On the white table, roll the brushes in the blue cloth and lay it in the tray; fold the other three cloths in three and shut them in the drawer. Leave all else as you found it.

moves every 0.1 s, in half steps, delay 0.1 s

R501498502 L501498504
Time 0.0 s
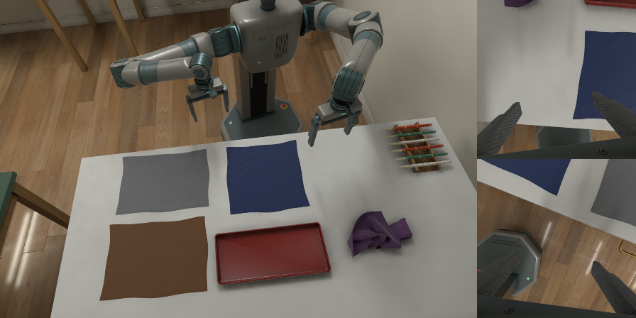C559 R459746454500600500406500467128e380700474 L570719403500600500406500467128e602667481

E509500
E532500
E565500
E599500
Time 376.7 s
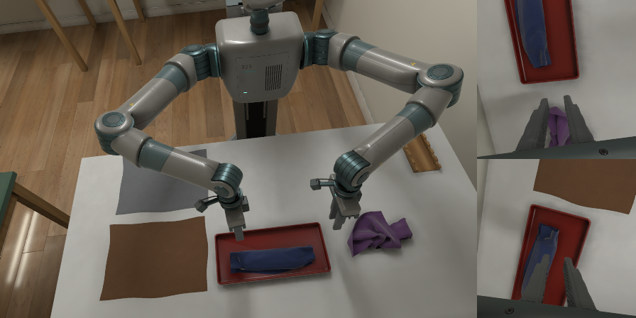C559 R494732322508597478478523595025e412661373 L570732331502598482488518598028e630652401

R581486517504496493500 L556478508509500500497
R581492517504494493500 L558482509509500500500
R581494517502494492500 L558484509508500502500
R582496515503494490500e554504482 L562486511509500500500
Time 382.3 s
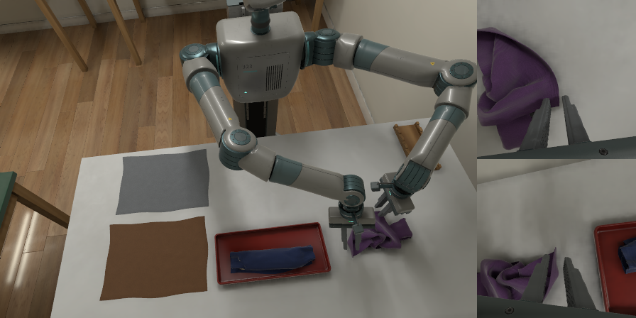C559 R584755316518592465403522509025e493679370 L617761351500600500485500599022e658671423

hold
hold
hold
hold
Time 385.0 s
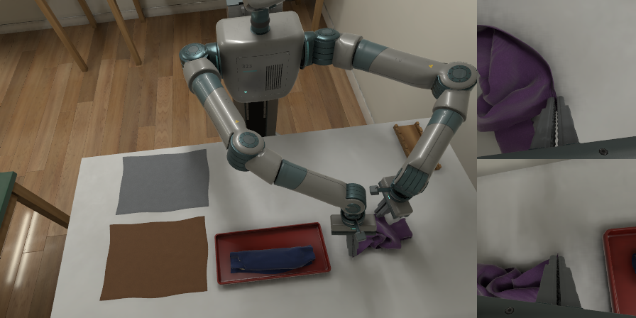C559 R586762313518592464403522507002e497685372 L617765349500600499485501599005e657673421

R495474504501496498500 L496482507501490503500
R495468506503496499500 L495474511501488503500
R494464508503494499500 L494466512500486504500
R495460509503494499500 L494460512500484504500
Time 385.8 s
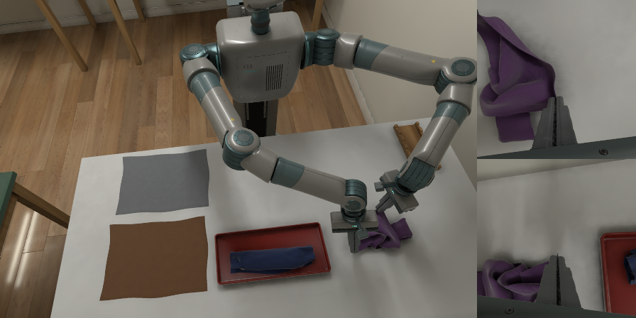C559 R585753315520592468403523503002e493679370 L616757352496600499471500596002e659670425

R496482503 L497482505
R496490503
L497494501500498500500
hold
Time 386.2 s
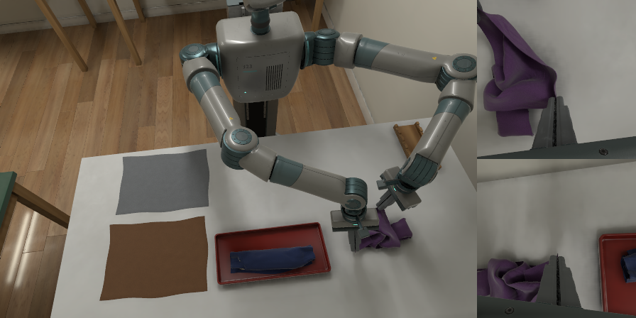C559 R585751315521593468403523502002e493678370 L615754352495600499468499595002e659668426

hold
L498498504
R497494505501498498500 L498492508500498500500
R498486508501496498500 L497484514499492502500
R501476512502494496500 L496474521500486504500
R503468517503494495500 L497466528501482507500
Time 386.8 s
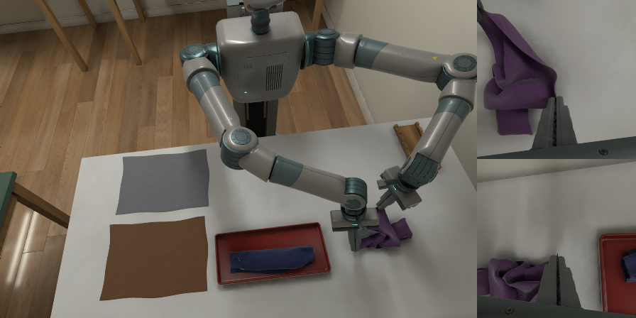C559 R585750315522592469403523501002e492678370 L615753353494600499466499594002e660668427

R503464520502492492500 L498460530501480507500
R503462520502492492500 L499456533503478508500
R503460520502492492500 L497452537502476510500
R503456521505490491500 L496450538502474510500
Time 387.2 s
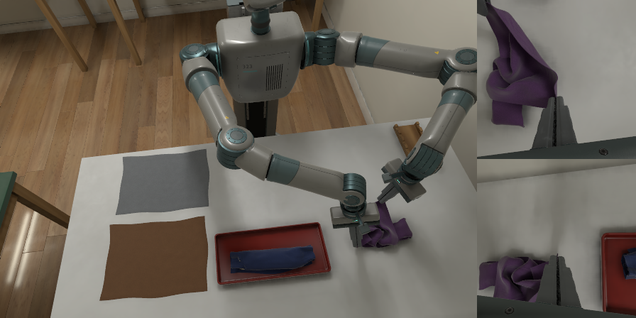C559 R586745318526592471404527498002e488675369 L615747358490600499456497590002e663666433

R505452525505490491500 L497446541502472510500
R505450525505490489500 L496444543504472511500
R505450525504490488500 L495444545505472512500e517488542
R505450525504490488500 L497442546505472512500
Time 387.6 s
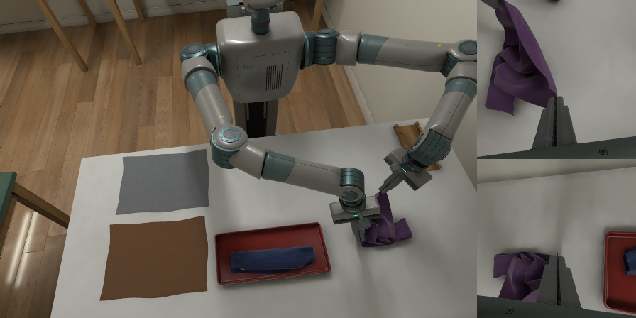C559 R587738321531591474405531494002e485673368 L615740363486599498444494583002e666666439

R505448525504490488500 L495442545505472512500
R506446528504490488500 L494442546505470512500
R508446529504490488500 L495442545505472512500
R507448526504490488500 L493442546505472512500
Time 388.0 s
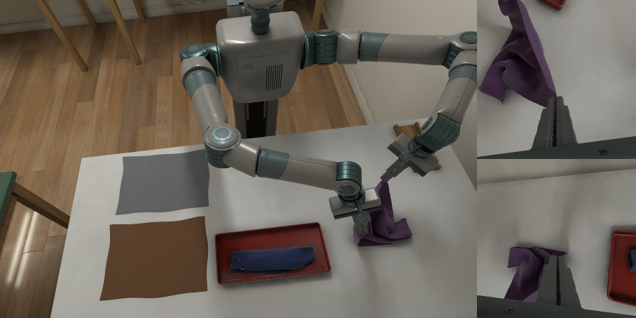C559 R589729325539589478408538489002e480670367 L615730371479598497431487571002e670664449

R507448526506492488500 L493442544505474512500
R507448526506492488500e485488499 L492444543507474513500
R509446527507492486500 L492444543507474513500
R511444528505492485500 L489444544509474513500
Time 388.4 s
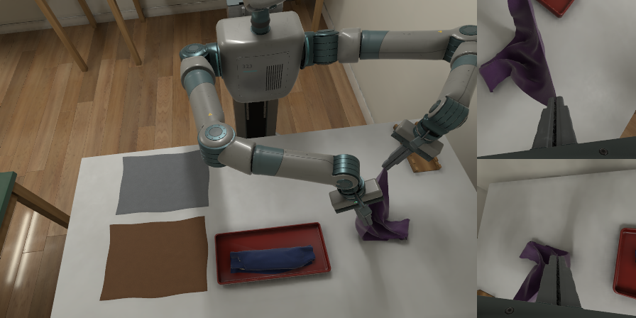C559 R590721329546587483411544486002e477667366 L614721378473596496422481560002e672664456

R512442529506492483500 L488442546510474512500
R513440531507492481500 L485442546510474512500e507494535
R513440531509492482500 L483438547509472513500
R513440531510492480500 L483438547509472513500
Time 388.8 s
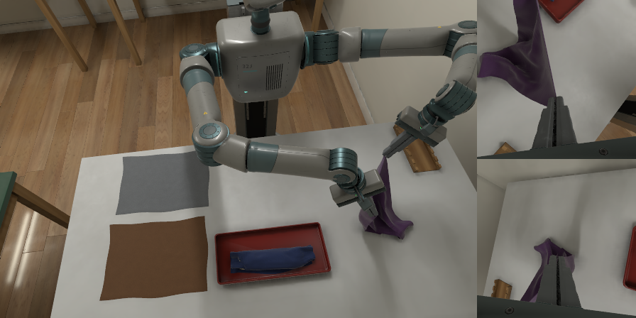C559 R593713333554583488416552484002e474666366 L612712384467594496416473547002e673664462

R516438531510492480500 L480438548511472514500
R516438531510492480500 L480440548511474514500
R516438531510492480500 L481440546511474514500
R515438532510494480500 L479440545511476514500
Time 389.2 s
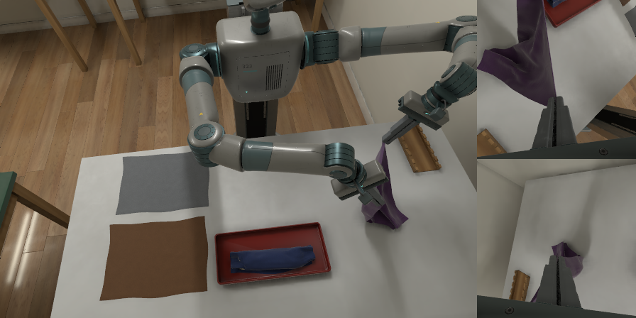C559 R596703338563578495423561484002e472666365 L610703391460592494412464532002e675665468

R515438532508494479500 L479440545512476515500
R515440532508496479500 L477440545512478515500
R514442530510496480500 L478442543512480513500
R512444529510496480500 L479444541512482513500
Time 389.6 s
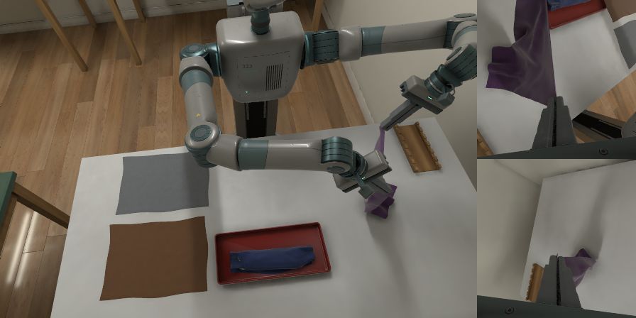C559 R598694343571571501430570485002e471667365 L607694398454589494412456517002e675665472

R511446526509498482500 L480446539510482512500
R510448525508498484500 L482450536510484512500
R508450524507498486500 L481450533508486511500
R508450524507500486500 L481452533508488511500e499492511
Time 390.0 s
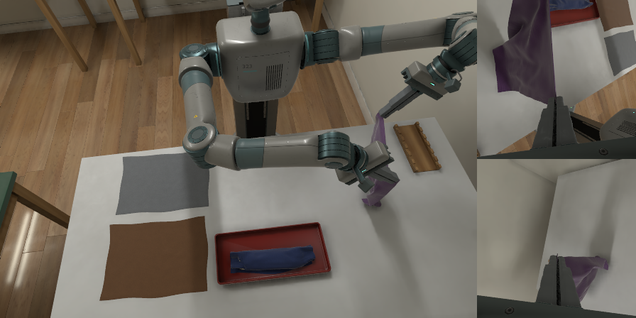C559 R601686348577564505437577487002e470667365 L604685404449586493414449506002e675665475

R506452523507500486500 L480452530508490511500e499490511
R506452523506500488500 L480452530508490511500
R506452523506500488500 L478452529508490511500
R506454523506500488500 L479454528506490510500
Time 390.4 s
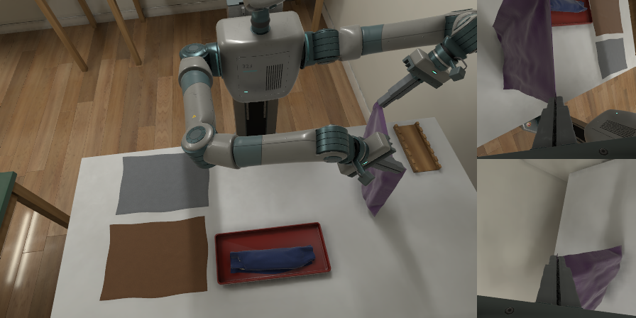C559 R602678351581558508443582490002e469667365 L601678408445583493417444499002e675664477

R504456522505500489500 L480456526506492510500
R503460520504500488500 L481460524504494509500
R503464517503500490500 L483464520505494507500
R502470514504502493500 L486470520504496506500
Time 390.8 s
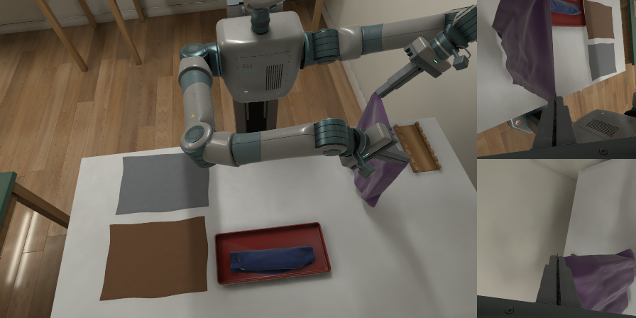C559 R604671355584553510448585492002e469666365 L599672412441580492420440493002e675663478

R500478509503502495500 L488478514
L493486510503498504500
hold
L495496504502500501500
